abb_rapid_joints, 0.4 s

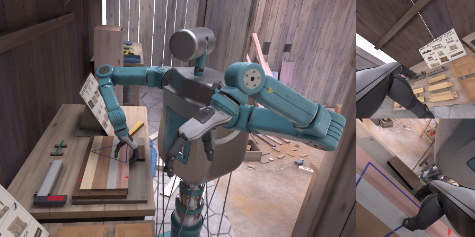R joints 88 50 -116 129 83 -64 -77, 276 -201 57, 32 -15 -94, -85 40 -35, 57, tips 15 12 125, 22 84 125, 4 84 125. L joints 23 104 15 109 101 -82 23, 386 435 445, 0 0 -100, -100 0 0, 96, tips 15 12 123, 21 -106 124, 4 -106 125. Torso joints 373. Base. Camera 726 848 788, -53 -74 -41, -83 54 9
T_ROB_R: MoveAbsJ [88.2,49.6,-116.2,129.0,83.4,-64.3,-76.7], vmax, fine, tool0;
T_ROB_R: g_MoveTo 57.0;
T_ROB_R: Set_thumb [15.5,12.0,124.6];
T_ROB_R: Set_index [21.6,83.9,125.5];
T_ROB_R: Set_middle [4.4,84.1,125.4];
T_ROB_L: MoveAbsJ [22.7,104.0,15.2,109.4,101.4,-81.8,22.8], vmax, fine, tool0;
T_ROB_L: g_MoveTo 96.0;
T_ROB_L: Set_thumb [15.1,12.0,123.1];
T_ROB_L: Set_index [21.2,-105.6,124.2];
T_ROB_L: Set_middle [4.1,-106.2,125.3];
Set_torso [372.7];
Set_base [0.0,0.0,0.0];

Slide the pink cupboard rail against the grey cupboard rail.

T_ROB_R: MoveAbsJ [90.4,51.9,-114.0,130.6,90.2,-66.4,-79.3], vmax, fine, tool0;
T_ROB_R: g_MoveTo 49.5;
T_ROB_R: Set_thumb [15.6,12.0,124.6];
T_ROB_R: Set_index [20.5,76.4,125.0];
T_ROB_R: Set_middle [4.5,76.5,124.4];
T_ROB_L: MoveAbsJ [22.7,104.1,15.2,109.4,101.4,-81.7,22.8], vmax, fine, tool0;
Set_base [0.0,-0.1,0.0];
